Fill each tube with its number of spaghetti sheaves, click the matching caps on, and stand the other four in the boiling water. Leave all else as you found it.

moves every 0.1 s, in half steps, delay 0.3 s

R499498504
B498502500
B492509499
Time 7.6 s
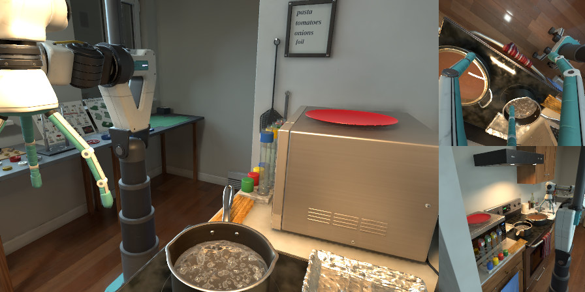C516 R433552346500600500540500592175t500404700i583548700m417548700e348490380

B483519498
B474529497
R500488517 B467537496
B461543495
B456547495
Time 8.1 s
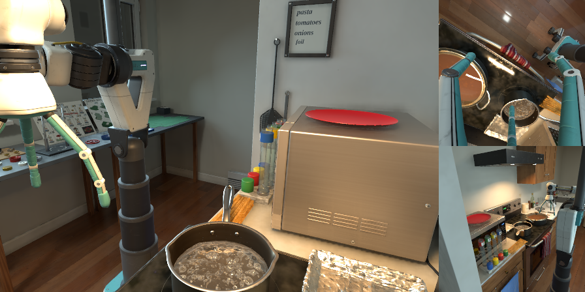C516 R429553352500600501540499592175t500404700i583548700m417548700e344490389

B453549495
B453550494
B455549494
B457546495
B461541496
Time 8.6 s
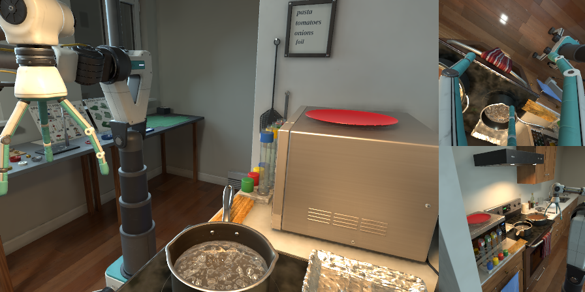C516 R416551385500600500542500591175t500404700i583548700m417548700e332490421

B467535496
B475527496
B483518498
B492509499
hold
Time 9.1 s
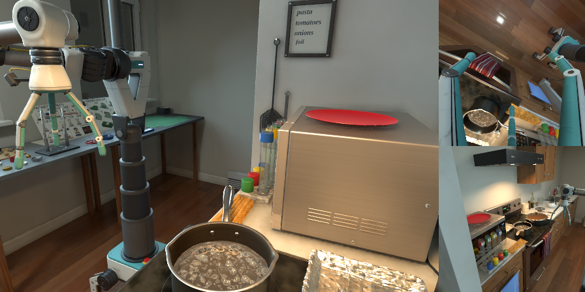C516 R405551411500600500543500590175t500404700i583548700m417548700e321490448

hold
hold
hold
hold
hold
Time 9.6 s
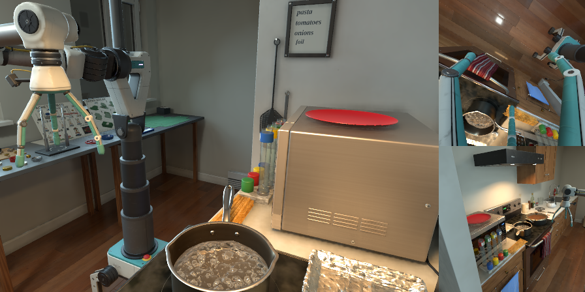C516 R403552412500600500543500590175t500404700i583548700m417548700e320490451

hold
hold
hold
hold
hold
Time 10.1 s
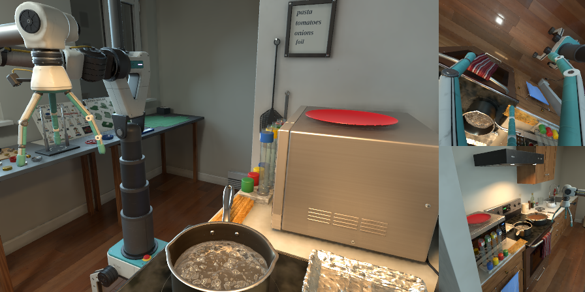C516 R404552413500600500543500590175t500404700i583548700m417548700e321490451

R506498495499500497500
R516500482494502494500
R531502461489504488500
R547504437484506483500e514514488
R563504413479508474500e520522483
R579502388472508470500e526528479
R590496367465508466500e533530475
